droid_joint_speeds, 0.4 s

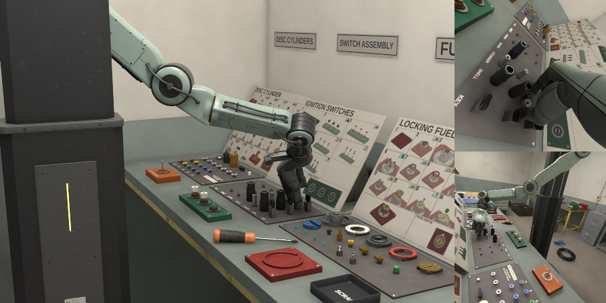R joints 110 41 35 40 -78 -117, -9 -623 845, -2 -21 -98, 99 -11 1, 13, tips 19 34 148, 21 79 150, 8 53 90, -13 48 80. Torso joints 757. Base. Camera -1456 63 1347, 92 -31 -22, -32 -95 -1

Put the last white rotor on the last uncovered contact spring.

[0.00, 0.00, 0.00, 0.00, 0.00, 0.00, 1.00, 0.000, 0.019, 0.002, 0.002, -0.024, 0.001, 0.000, 0.000, 0.000, 0.000, 0.000, 0.000, 0.000, 0.000, 0.000, 0.000]
